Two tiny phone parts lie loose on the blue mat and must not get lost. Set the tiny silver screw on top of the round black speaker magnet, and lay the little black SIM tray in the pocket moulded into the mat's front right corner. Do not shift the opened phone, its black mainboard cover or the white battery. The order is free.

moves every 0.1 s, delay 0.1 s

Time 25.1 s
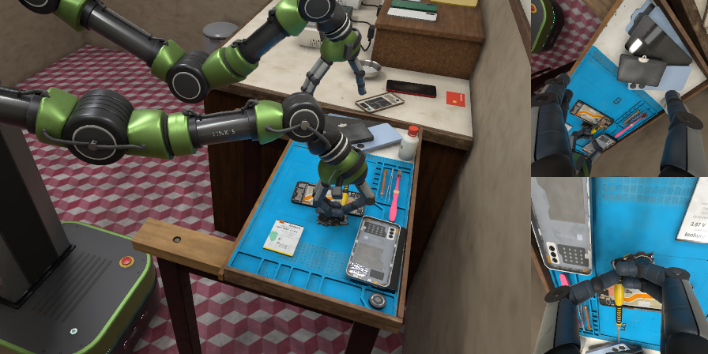C540 R546646400513599495402513518000t500492628i512504627m488509630e436598400 L548618469500600500595500530126t500575645i512426647m488426647e463613480

R489477502493500499500
R486483502491500498500t500506497
R483489502489500498500i500498499m500491495
R482493502487500498500t500507496
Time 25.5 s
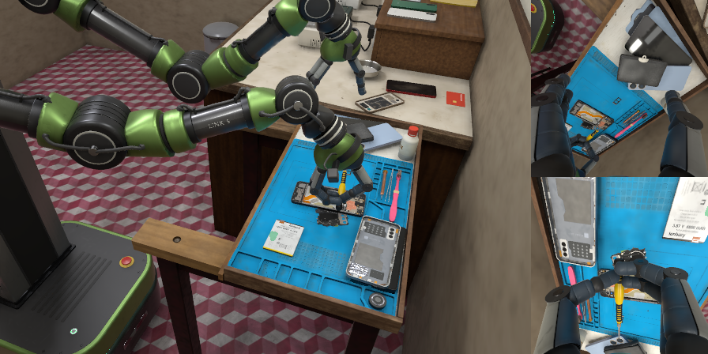C540 R544641400514598488403516517000t500492628i512503627m488509631e434602402 L548618469500600500595500530126t500575645i512426647m488426647e463613480

R482494502487500498500
R482495502487500498500t500508496m500490495
R483495502487500498500i500498499m500490494
R483495503487500498500
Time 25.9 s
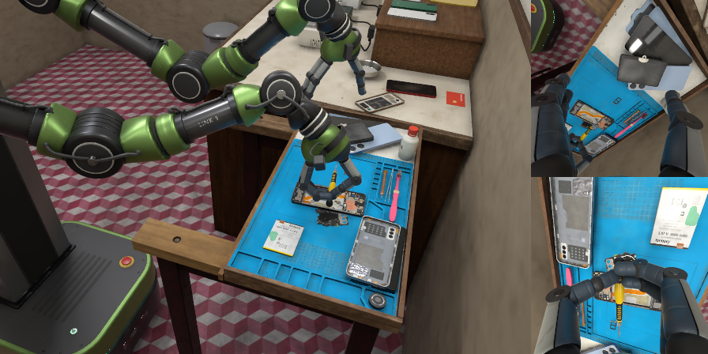C540 R538639401517595473403521514000t500492629i512502627m488509631e429612407 L548618469500600500595500530126t500575645i512426647m488426647e463613480

R484495502488500498500m500489493
R486495502490500498500
R490497501493500499500
hold
